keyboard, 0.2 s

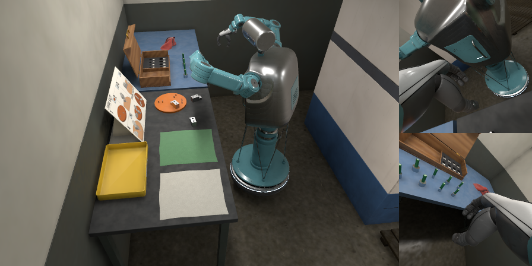R 171 920 1993, -1 100 1, -89 -1 45, 52, tips 15 13 124, 21 80 125, 4 80 125. L 81 962 1519, 1 100 0, -95 1 -32, 52, tips 15 -13 125, 21 -80 125, 4 -80 125. Base. Camera 1089, -1 67 74, 100 1 0

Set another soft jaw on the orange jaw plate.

B 7 13 -0.7
